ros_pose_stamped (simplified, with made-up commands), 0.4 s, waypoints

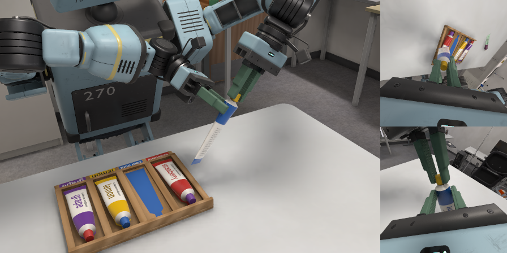R 514 148 179, 84 38 -38, 54 -69 48, 36. L 521 174 209, -1 -58 -82, 14 -81 57, 16. Base. Camera 1117 -204 553, -78 35 -51, 43 90 -5
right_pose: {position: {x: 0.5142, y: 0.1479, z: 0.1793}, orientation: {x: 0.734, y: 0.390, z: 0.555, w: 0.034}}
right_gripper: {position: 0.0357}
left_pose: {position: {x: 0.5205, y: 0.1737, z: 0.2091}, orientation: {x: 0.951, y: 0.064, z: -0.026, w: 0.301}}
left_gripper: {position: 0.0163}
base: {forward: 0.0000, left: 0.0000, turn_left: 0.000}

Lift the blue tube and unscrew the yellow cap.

right_pose: {position: {x: 0.5137, y: 0.1484, z: 0.1803}, orientation: {x: 0.730, y: 0.392, z: 0.559, w: 0.031}}
right_gripper: {position: 0.0300}
left_pose: {position: {x: 0.5204, y: 0.1724, z: 0.2095}, orientation: {x: 0.825, y: 0.476, z: -0.158, w: 0.259}}
left_gripper: {position: 0.0096}
